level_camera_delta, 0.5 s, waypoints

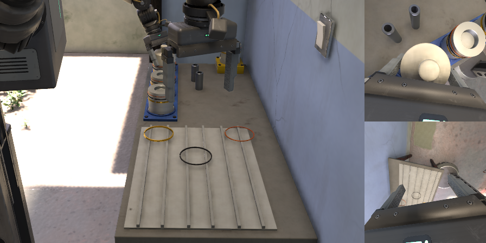R 38 292 668, 0 100 0, -90 0 -43, 110. L -65 595 1669, 39 86 -33, -66 1 -75, 99. Base. Camera 700, 1 47 88, 100 -2 0

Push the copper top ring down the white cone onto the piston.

R502499503500500500500 L498510502500499501510 B500500500
